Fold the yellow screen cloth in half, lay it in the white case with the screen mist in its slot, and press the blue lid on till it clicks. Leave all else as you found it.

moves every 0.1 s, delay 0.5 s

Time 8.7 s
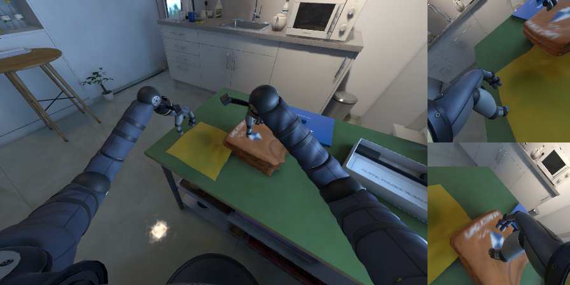C547 R533604366500600502525498597052t515514624i523580625m506580625r490540566l479539560e581596296 L468616380507600498446502416052t515487624i524420625m506420625r490460566l479461559e411603302

hold
hold
Rt500498501
R500505500
Lt500495500i500505500m500505500
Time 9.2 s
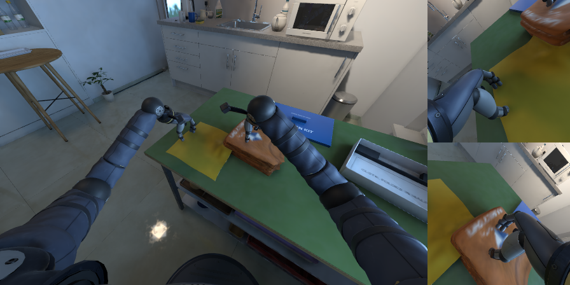C547 R533609366500600502525498597051t515514624i523580625m506580625r490540566l479539560e582599295 L468624380507600498446502416052t515487624i524420625m506420625r490460566l479461559e411606300

hold
L500502501i500505500m500505500
L500502501t500495500i500505500m500505500
Rt499497500 Lt500495500i500505500m500505500
Lt500499500i500505500m500505500
Li500505500m500505500
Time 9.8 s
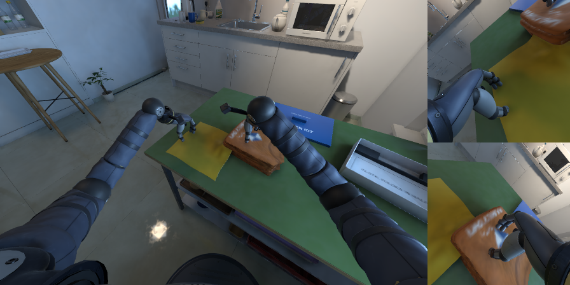C547 R533609366500600502525498597051t515514625i523580625m506580625r490540566l479539560e582599294 L468624380507600498446502416049t515487624i524422625m506422625r490460566l479461559e411606300

Li500505500m500505500
Li500505500m500505500
Li500505500m500505500
Li500506500m500505500
Rt499497500 Li500506500m500506500
